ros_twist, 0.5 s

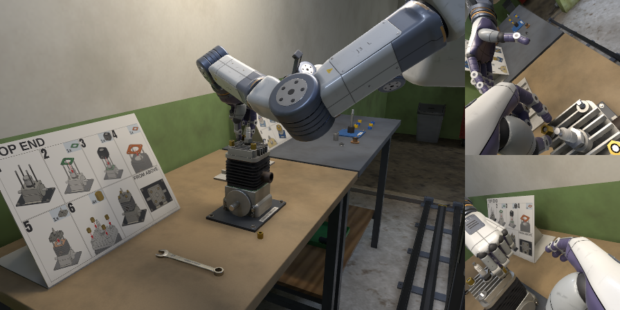R 490 -161 252, -7 82 -57, 100 9 0, 96, tips 15 -20 119, 21 114 120, 4 115 121, -13 115 118, -28 112 97. L 523 -20 212, 1 0 -100, 34 94 0, 5, tips 9 -34 124, 23 -62 125, 6 -45 69, -10 -41 62, -22 -41 57. Base. Camera 269 975 469, 26 -92 -29, -96 -28 0

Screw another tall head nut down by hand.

right_twist: {linear: {x: 0.000, y: 0.000, z: 0.000}, angular: {x: 0.00, y: 0.00, z: 0.00}}
right_gripper: {position: 0.096}
right_thumb: {thumb_x: 0.000, thumb_y: 0.000, thumb_z: 0.000}
right_index: {index_x: 0.000, index_y: 0.000, index_z: 0.000}
right_middle: {middle_x: 0.000, middle_y: 0.000, middle_z: 0.000}
right_ring: {ring_x: 0.000, ring_y: 0.000, ring_z: 0.000}
right_little: {little_x: 0.000, little_y: 0.000, little_z: 0.000}
left_twist: {linear: {x: 0.000, y: 0.000, z: 0.000}, angular: {x: 0.00, y: 0.00, z: 0.00}}
left_gripper: {position: 0.001}
left_thumb: {thumb_x: 0.008, thumb_y: -0.033, thumb_z: -0.006}
left_index: {index_x: -0.001, index_y: 0.032, index_z: -0.005}
left_middle: {middle_x: 0.000, middle_y: 0.000, middle_z: 0.000}
left_ring: {ring_x: 0.000, ring_y: 0.000, ring_z: 0.000}
left_little: {little_x: 0.000, little_y: 0.000, little_z: 0.000}
cmd_vel: {linear: {x: 0.000, y: 0.000}, angular: {z: 0.000}}
